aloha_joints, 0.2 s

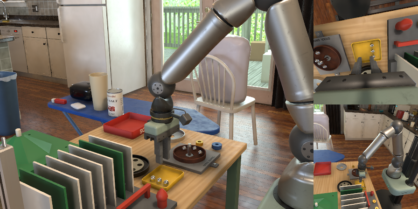R joints -6 14 8 124 -3 41 20, 429 90 76, 1 0 -100, 7 100 0, 24. Torso joints 364. Base. Camera -58 817 533, 54 -78 -32, -83 -56 -2
[-0.097, 0.253, 0.145, 2.165, -0.058, 0.720, 0.351, 0.22, 0.364, 0.000, 0.000, 0.000]

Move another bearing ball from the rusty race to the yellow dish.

[-0.025, 0.235, 0.093, 2.155, -0.038, 0.752, 0.333, 0.22, 0.364, 0.000, 0.000, 0.000]
